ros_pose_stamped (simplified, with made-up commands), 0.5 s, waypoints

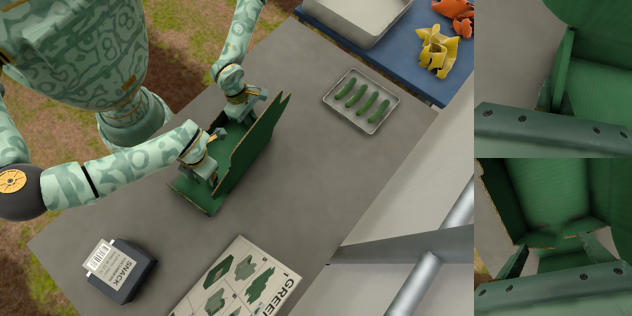R 492 -112 88, -2 1 -100, 100 -5 -2, 92. L 527 128 27, 47 -1 -88, -5 -100 -1, 9. Base. Camera 709 -260 813, -19 31 -93, 84 54 1
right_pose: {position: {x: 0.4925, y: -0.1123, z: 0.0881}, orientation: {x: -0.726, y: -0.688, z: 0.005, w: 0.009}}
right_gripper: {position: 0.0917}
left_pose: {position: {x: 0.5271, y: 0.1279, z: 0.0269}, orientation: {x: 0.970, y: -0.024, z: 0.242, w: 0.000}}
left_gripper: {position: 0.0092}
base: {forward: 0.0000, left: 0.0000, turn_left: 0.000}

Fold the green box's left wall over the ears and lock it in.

right_pose: {position: {x: 0.4932, y: -0.1137, z: 0.0767}, orientation: {x: -0.725, y: -0.688, z: 0.005, w: 0.003}}
right_gripper: {position: 0.0921}
left_pose: {position: {x: 0.5328, y: 0.1374, z: 0.0112}, orientation: {x: 0.968, y: -0.010, z: 0.245, w: -0.042}}
left_gripper: {position: 0.0342}
